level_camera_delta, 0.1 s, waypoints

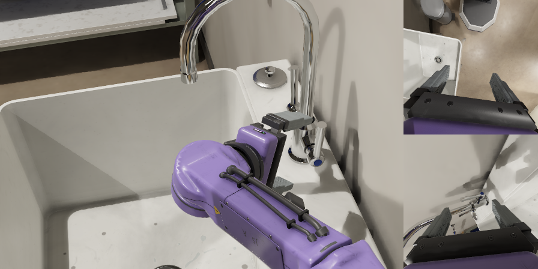R 93 681 685, 58 47 67, -27 88 -39, 94. L -421 520 490, 0 100 0, -98 0 -18, 94. Camera 1684, -4 68 73, 100 5 0

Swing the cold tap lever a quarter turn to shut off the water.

R487490480499500500500 L501500501
